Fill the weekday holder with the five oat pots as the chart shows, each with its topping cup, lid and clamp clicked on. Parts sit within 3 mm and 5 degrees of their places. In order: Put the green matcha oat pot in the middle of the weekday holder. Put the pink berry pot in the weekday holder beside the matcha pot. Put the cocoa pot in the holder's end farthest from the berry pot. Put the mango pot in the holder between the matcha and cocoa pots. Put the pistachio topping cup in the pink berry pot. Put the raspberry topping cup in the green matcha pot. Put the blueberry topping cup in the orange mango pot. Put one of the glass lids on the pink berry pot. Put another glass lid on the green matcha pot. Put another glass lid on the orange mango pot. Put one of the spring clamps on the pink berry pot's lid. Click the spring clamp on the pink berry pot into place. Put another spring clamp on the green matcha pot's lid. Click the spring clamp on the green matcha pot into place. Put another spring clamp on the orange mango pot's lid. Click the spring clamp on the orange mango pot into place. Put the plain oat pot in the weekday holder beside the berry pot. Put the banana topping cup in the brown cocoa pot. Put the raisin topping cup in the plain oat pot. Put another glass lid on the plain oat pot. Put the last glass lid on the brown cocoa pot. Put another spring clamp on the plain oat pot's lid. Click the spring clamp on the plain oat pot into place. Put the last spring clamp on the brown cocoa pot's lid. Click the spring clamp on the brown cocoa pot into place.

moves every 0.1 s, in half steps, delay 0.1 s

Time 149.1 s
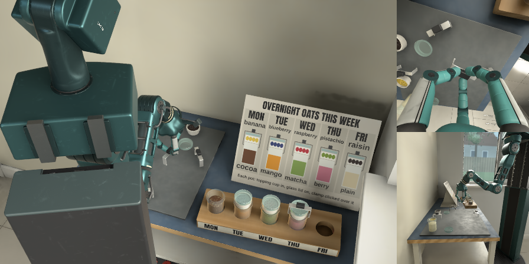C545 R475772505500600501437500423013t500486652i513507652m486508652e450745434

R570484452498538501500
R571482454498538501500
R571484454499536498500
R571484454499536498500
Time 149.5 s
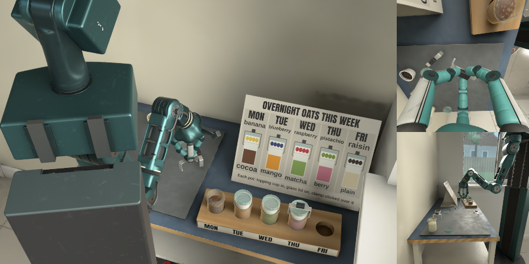C545 R491769495500600500418500443013t500486652i513507652m486508652e454745433

R569484452497538499500
R570482452497538499500
R572484451500536500500
R574482450500536500500
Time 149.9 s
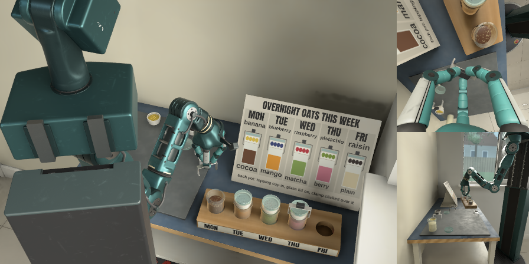C545 R506765484500600500405500468013t500486652i513507652m486508652e459744433

R576482450497536499500
R579482447497536499500
R582484443499536498500
R584484443499536498500
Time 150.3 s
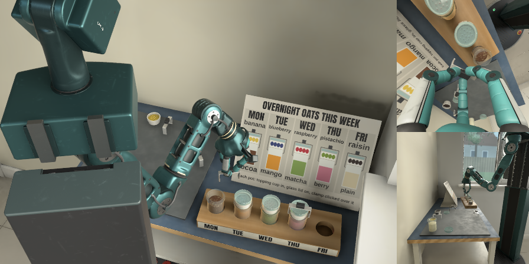C545 R523762473500600500400500495013t500486652i513507652m486508652e467742434

R586486440500534500500
R588490440500532500500
R582498443497526499500
R574504450497520499500
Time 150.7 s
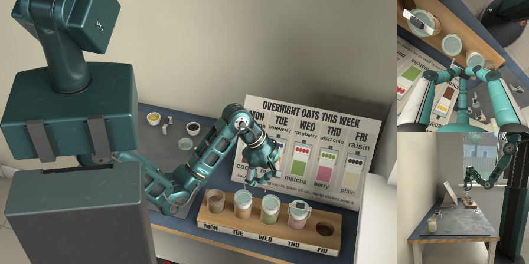C545 R542760460499600500402499518013t500486652i513507652m486508652e478738433

R552512466499514498500
R528516482
R508510493499502498500
hold
